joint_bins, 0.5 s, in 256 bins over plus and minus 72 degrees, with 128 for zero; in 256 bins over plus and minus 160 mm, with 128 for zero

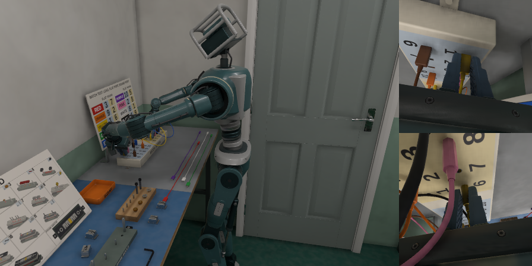R joints 65 49 -86 83 107 -58 -68, 491 -181 69, -1 55 -84, -100 -1 0, 10. L joints 71 29 -92 68 109 -54 -63, 547 75 67, 1 -55 -83, 100 1 1, 15. Torso joints 496. Base. Camera -149 1355 711, 20 -91 -36, -98 -21 0

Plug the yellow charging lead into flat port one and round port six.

128 128 128 128 129 128 128 59 128 128 129 128 128 128 127 69 128 128 128 128
